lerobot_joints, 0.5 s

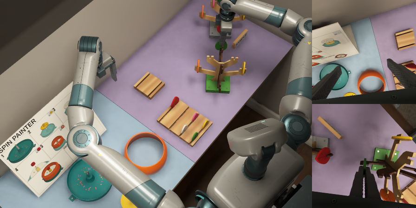R joints 101 63 -98 85 94 -91 -22, 635 -510 196, 1 0 -100, -69 73 0, 5. L joints 100 15 -82 62 -87 104 -132, 749 101 307, 0 0 -100, 0 -100 0, 128. Torso joints 675. Camera -81 495 1636, 40 -33 -86, -67 -75 -3
{"right_j1.pos": 100.9, "right_j2.pos": 63.3, "right_j3.pos": -98.3, "right_j4.pos": 85.3, "right_j5.pos": 94.4, "right_j6.pos": -90.6, "right_j7.pos": -21.7, "right_grip.pos": 4, "left_j1.pos": 100.3, "left_j2.pos": 14.9, "left_j3.pos": -81.8, "left_j4.pos": 61.8, "left_j5.pos": -87.0, "left_j6.pos": 103.8, "left_j7.pos": -132.1, "left_grip.pos": 100, "t1.pos": 675.4}

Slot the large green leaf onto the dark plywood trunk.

{"right_j1.pos": 99.4, "right_j2.pos": 63.4, "right_j3.pos": -98.4, "right_j4.pos": 85.6, "right_j5.pos": 93.8, "right_j6.pos": -89.1, "right_j7.pos": -21.6, "right_grip.pos": 0, "left_j1.pos": 100.3, "left_j2.pos": 14.9, "left_j3.pos": -81.8, "left_j4.pos": 61.7, "left_j5.pos": -87.0, "left_j6.pos": 103.8, "left_j7.pos": -132.1, "left_grip.pos": 100, "t1.pos": 675.4}
